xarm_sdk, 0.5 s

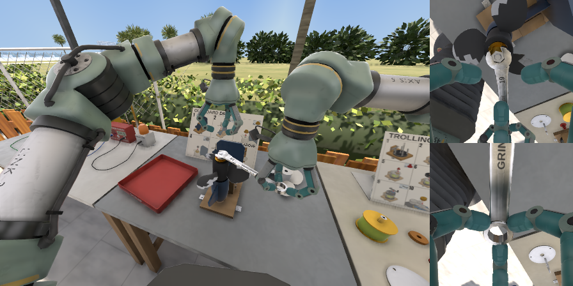R 374 -124 259, -2 1 -100, 35 -94 -1, 25, tips 0 -21 132, 15 7 132, -22 11 132. L 511 27 339, 0 0 -100, 96 -28 0, 45, tips 0 31 132, 27 -15 133, -27 -16 133. Base. Camera 114 9 536, 85 9 -52, 10 -100 0
right.set_servo_cartesian([373.6, -124.2, 258.6, -179.3, 0.8, 20.3])
right.set_gripper_position(152)
right.move_thumb(0.0, -21.3, 132.5)
right.move_index(14.7, 7.3, 132.3)
right.move_middle(-21.9, 10.8, 131.9)
left.set_servo_cartesian([511.1, 27.4, 339.2, -179.7, 0.1, 73.8])
left.set_gripper_position(272)
left.move_thumb(0.0, 30.7, 132.5)
left.move_index(26.7, -15.2, 132.7)
left.move_middle(-26.6, -15.5, 132.7)
base.move(0.0, 0.0, 0.0)

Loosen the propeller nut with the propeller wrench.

right.set_servo_cartesian([430.3, -158.3, 258.8, -179.4, 0.3, 38.7])
right.set_gripper_position(62)
right.move_thumb(0.0, -1.2, 115.7)
right.move_index(-8.8, -9.1, 105.4)
right.move_middle(0.5, -0.1, 118.5)
left.set_servo_cartesian([511.7, 26.5, 339.0, -179.7, 0.0, 73.8])
left.set_gripper_position(271)
left.move_thumb(0.0, 30.8, 133.1)
left.move_index(26.4, -15.2, 132.9)
left.move_middle(-26.8, -15.1, 132.9)
base.move(-0.1, 0.1, 0.0)
